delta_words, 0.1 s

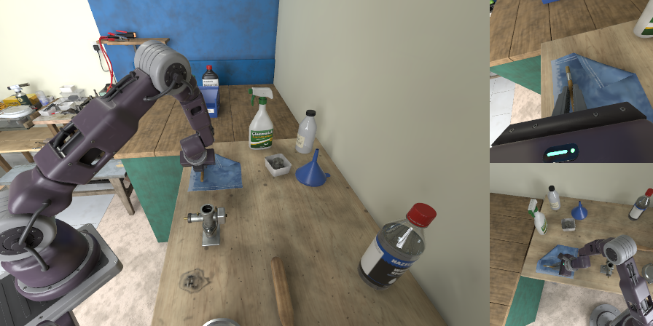R -166 517 651, -8 77 64, 99 0 12, 10. Camera 539, 0 61 79, 100 0 0

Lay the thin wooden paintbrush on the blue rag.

R down 3 tipaway 0 close 10
